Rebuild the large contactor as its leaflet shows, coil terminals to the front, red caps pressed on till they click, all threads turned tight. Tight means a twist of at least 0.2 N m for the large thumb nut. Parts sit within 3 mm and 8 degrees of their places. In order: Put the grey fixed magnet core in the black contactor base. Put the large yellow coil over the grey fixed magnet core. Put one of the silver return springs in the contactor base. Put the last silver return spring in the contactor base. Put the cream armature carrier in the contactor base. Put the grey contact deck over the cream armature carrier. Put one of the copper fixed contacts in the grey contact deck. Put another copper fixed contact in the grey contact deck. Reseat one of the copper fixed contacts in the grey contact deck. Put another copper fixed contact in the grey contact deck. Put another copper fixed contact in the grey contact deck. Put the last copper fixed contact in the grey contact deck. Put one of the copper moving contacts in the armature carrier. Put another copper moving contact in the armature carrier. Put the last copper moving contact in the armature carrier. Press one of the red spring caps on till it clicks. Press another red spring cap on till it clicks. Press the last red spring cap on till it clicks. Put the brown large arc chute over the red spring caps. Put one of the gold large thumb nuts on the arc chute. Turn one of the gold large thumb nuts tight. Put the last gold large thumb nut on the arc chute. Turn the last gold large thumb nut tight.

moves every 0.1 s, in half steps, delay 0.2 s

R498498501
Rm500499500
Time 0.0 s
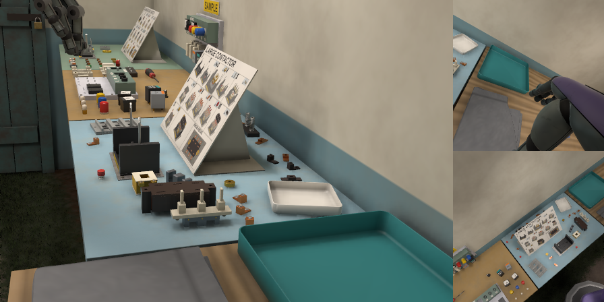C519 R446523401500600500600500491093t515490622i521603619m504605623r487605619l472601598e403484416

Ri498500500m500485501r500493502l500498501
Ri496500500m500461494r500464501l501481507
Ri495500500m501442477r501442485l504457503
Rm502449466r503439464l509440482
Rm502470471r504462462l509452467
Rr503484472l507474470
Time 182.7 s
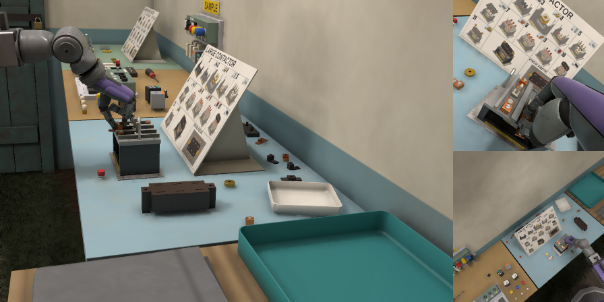C519 R441593548496599511594501533000t515539621i516560622m507533570r492529565l484531556e394546525

R501506494514500505500
hold
hold
hold
R499494498
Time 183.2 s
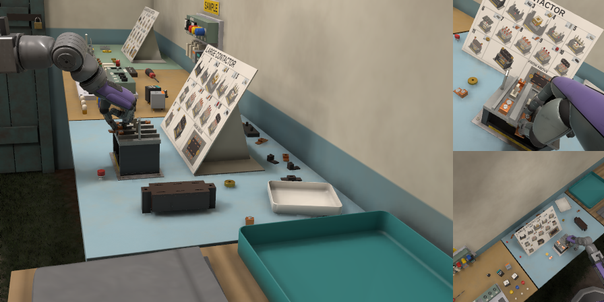C519 R441594547492597523594500533000t515539621i516560622m507533570r492529565l484531556e396547521

R498486497
R499486498
hold
hold
hold
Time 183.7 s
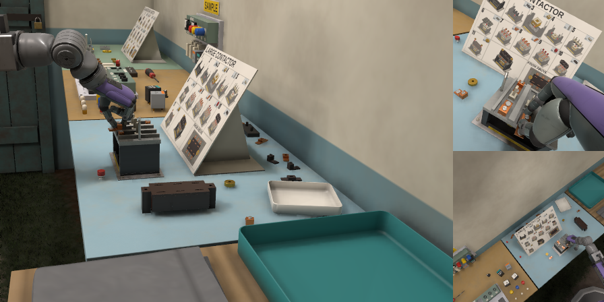C519 R441592547491597523594500533000t515538621i516560622m507533570r492529565l484531556e395546521

R496496495504500505500
R496494495507502509500
R496498495506502508500
R498504497
hold
R500502500
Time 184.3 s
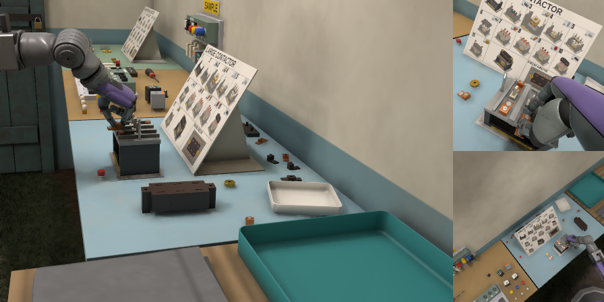C519 R441592546487596527595504532000t515538621i516560622m507533570r492529565l484531556e397546519

R503500500
R503500500
R499502498504500489500
R494504495507502479500
R492502493
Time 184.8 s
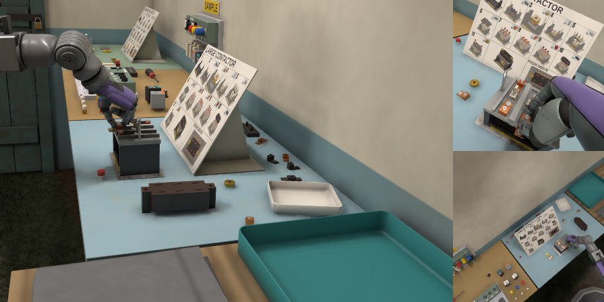C519 R441593547489596527595501533000t515538621i516560622m507533570r492529565l484531556e397547519

R495500494501502492500
R499500498489500493500
R497502502479500493500
R495504506477500493500
R495504506479500493500
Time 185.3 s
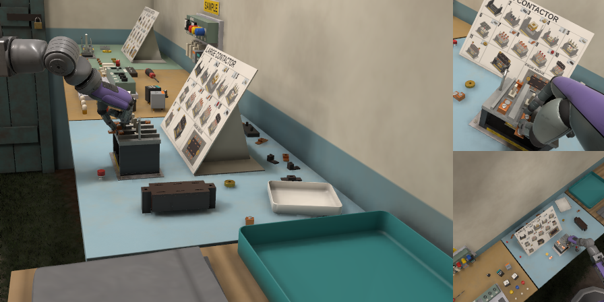C519 R441593546499597523594493532000t516538621i516560622m507533570r492529565l484531556e391548520

R495504506
hold
hold
hold
R499496498
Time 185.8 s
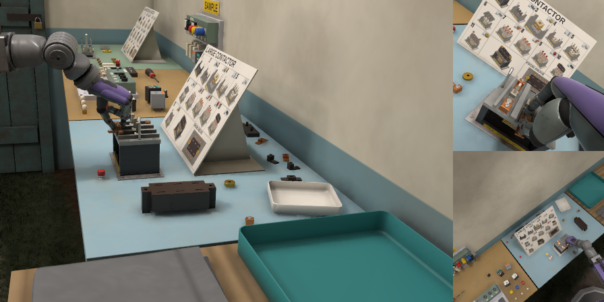C519 R440593547502599514594493533000t515539621i516560622m507533570r492529565l484531556e389548524

R499488498
R499488498500500500500
hold
hold
hold
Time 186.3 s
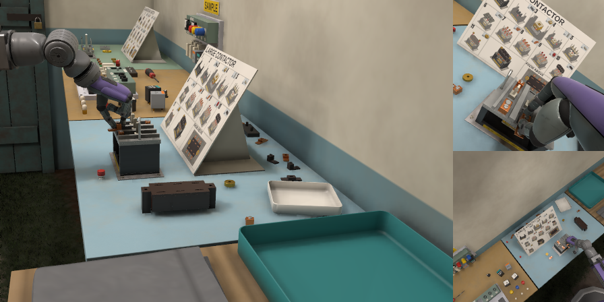C519 R440592547502599514594493533000t515538621i516560622m507533570r492529565l484531556e389546524

R499474498
R499454498500502500500
R497456500500514500500
R499476498500528500500
R499492498503546500500
R498500497503560500500
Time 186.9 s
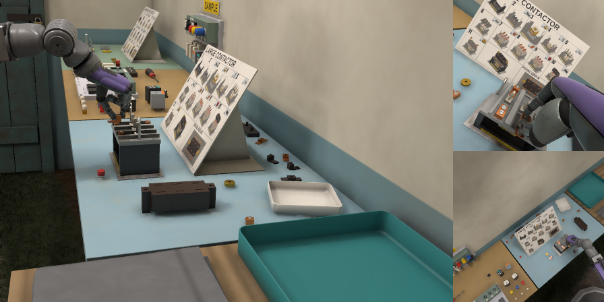C519 R440585547503599514596493527000t515538621i516560622m507533570r492529565l484531556e388541526

R496502495503570500500
R497500492503574500500
R498498491503578500500
R497498490502578499500
R497500487502580499500
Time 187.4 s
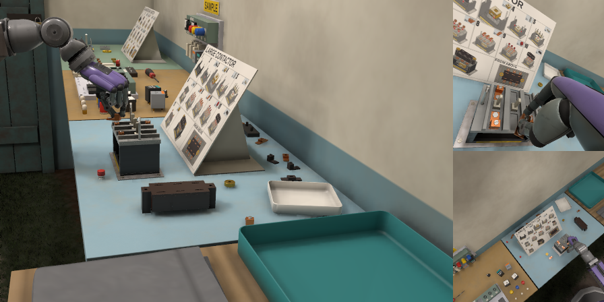C519 R440585546510599513596494473000t515538621i516560622m507533570r492529565l484531556e384541538

R498500481502580499500
R500500477502580499500
R499500476500578497500
R499500470500578497500
R500500464500578500500
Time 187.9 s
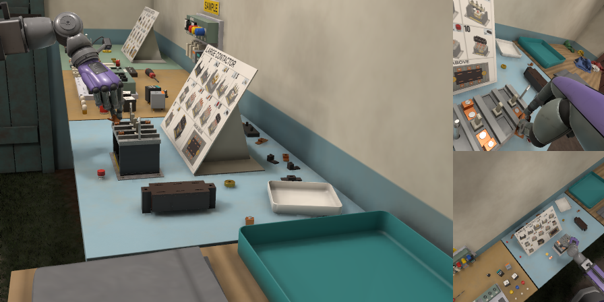C519 R441585542518598506559494419000t515538621i516560622m507533570r492529565l484531556e390541551

R501498456500580500500
R499498447499580498500
R501508436500580497500
R503524422499576498500
R503550409500570500500
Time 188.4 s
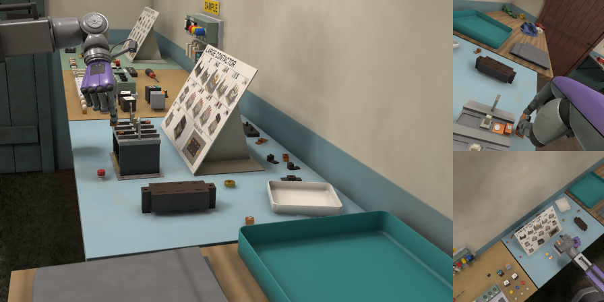C519 R441585533521598495502494400000t515538621i516560622m507533570r492529565l484531556e402541554

R504572401500560500500
R503580394500548500500
R504576391499536498500
R500568393499522498500
R500560399500514500500
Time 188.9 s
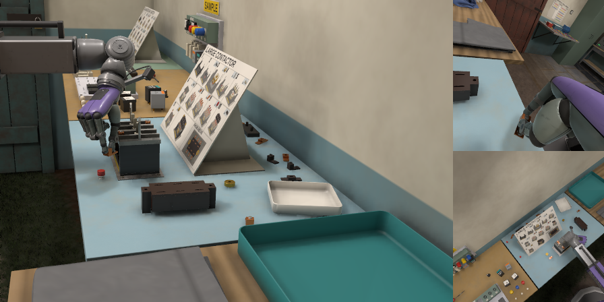C519 R442600508517597484447495415000t515538621i516560622m507533570r492529565l484531556e421555535

R499546417
R500532439
R500516467
hold
hold
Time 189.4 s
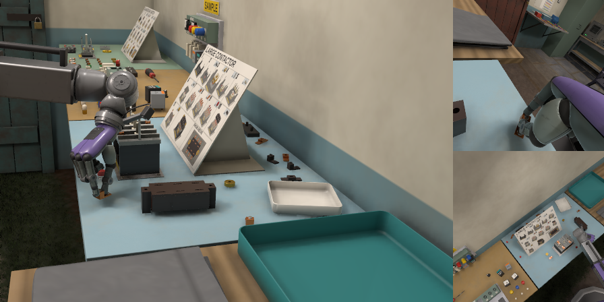C519 R443613488515597482440495421000t515538621i516560622m507533570r492529565l484531556e424564519

hold
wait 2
R497502500497502500500
R497506500
R499508498
R499508498498500501500
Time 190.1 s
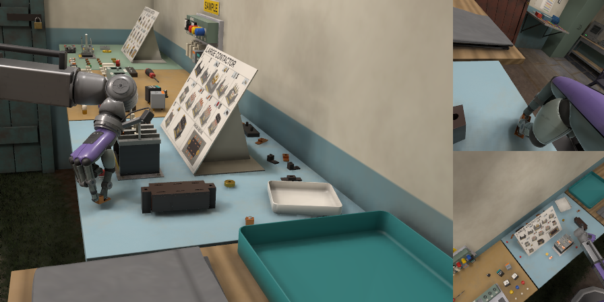C519 R443614487515597481439494421000t515538621i516560622m507533570r492529565l484531556e424565520

R499508498
R497506500
R497504500
R499502498
Rt502511497i502485496
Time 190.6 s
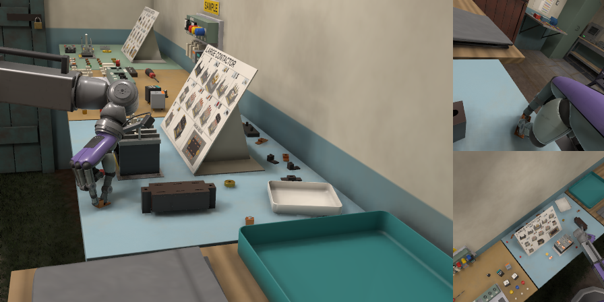C519 R442616487515597480439493421000t515538621i516560622m507533570r492529565l484531556e424567520

R499500498
hold
hold
R499498498
hold
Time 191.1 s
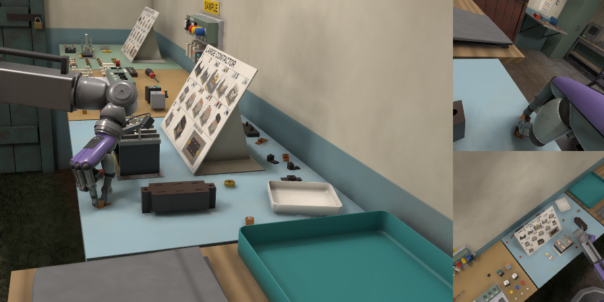C519 R442616487515597480439493421000t516537622i516559622m507533570r492529565l484531556e424567520

Rt502513495i502487496
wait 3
Rt501506498i501494499r500500499
Rt500500501i500499500r500499500l500500499
Rt500499500i500501500r499500500l499500500
Rr500501500l500500501
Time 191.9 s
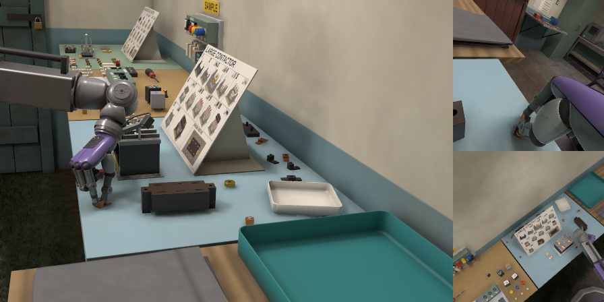C519 R442616487515597480439493421000t516536622i516559622m507533570r492529565l484531556e424567520

Rt500499499i500501500r500501500l500500501
Rt500498500l501500500
Rt500494500i499505501m500500501l501500501
Rt500493501m500502505r500500503l500500502
Rt499492500m500501510r499502506l499500508
Ri500501500m500502512r499502506l499500506
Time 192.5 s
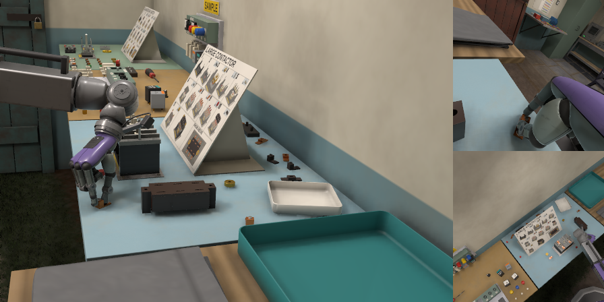C519 R442616487515597480439493421000t516535622i516562622m507533570r492529565l483531556e424567520

Rr499501505l500501509
Rt499496501m500501503r500501503l500501505
Rt499497501m499501504r500501503l500502504
Rt499498501r500500502l500501502
Rt499499501m500501503l500501502
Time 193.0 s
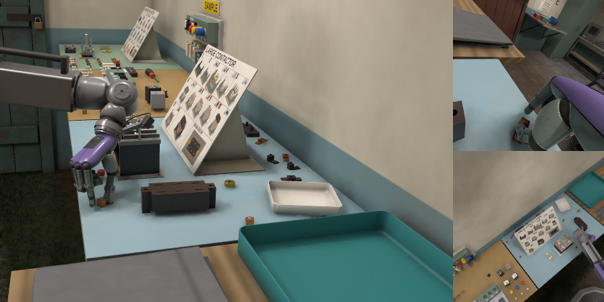C519 R442616487515597480439493421006t515529621i515565622m507535583r491532574l482531566e424567520

Rr500500501l500501502
Rt499499501r500500501
Rt499499501r500500501
Rt499500501r500500501
R499502498
R499492498t500503499i500501500l501500502
R499470498t500508497i500496499m500499498r500499498l501499500
R499454498500498500500t501512496i501492498m500498496r500499496l501499496
R499456498500486500500t501511496i501490498m500498496l501499496
